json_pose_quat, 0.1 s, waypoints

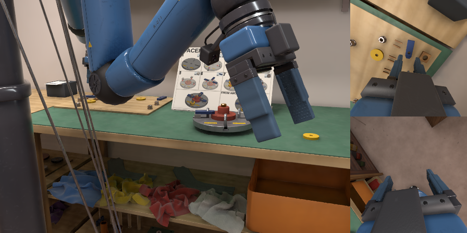R 197 -576 224, 14 -43 -89, -95 -31 0, 94. L 287 778 98, -12 7 -99, 54 84 0, 33. Base. Camera -117 -852 337, 46 85 -26, 88 -48 -1
{"right": {"position": [0.197, -0.576, 0.224], "rotation": [0.137, 0.787, -0.570, 0.189], "gripper": 0.094}, "left": {"position": [0.287, 0.778, 0.098], "rotation": [0.066, -0.284, -0.956, -0.018], "gripper": 0.033}, "base": [0.000, 0.000, 0.000]}

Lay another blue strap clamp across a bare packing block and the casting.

{"right": {"position": [0.196, -0.575, 0.224]}, "left": {"position": [0.283, 0.783, 0.096], "rotation": [0.066, -0.284, -0.956, -0.019]}}
